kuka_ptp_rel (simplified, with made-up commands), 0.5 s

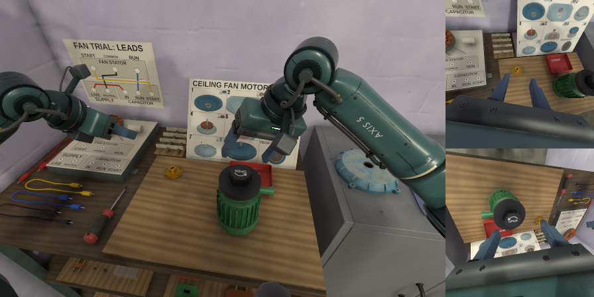R joints 70 13 -54 100 -108 100 57, 449 35 283, 11 37 -92, -33 89 31, 83. L joints 17 66 -1 121 -112 74 13, 483 340 272, 65 -22 -73, -31 -95 1, 42. Torso joints 459. Base. Head 12 40. Camera 113 17 576, 75 15 -64, 20 -98 0

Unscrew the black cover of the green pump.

R: PTP_REL {A1 13.77, A2 -8.83, A3 -19.03, A4 -20.24, A5 9.92, A6 1.74, A7 12.31}
R: GRIP(73.0)
L: PTP_REL {A1 1.70, A2 -1.28, A3 -2.97, A4 -0.77, A5 -2.22, A6 0.68, A7 0.91}
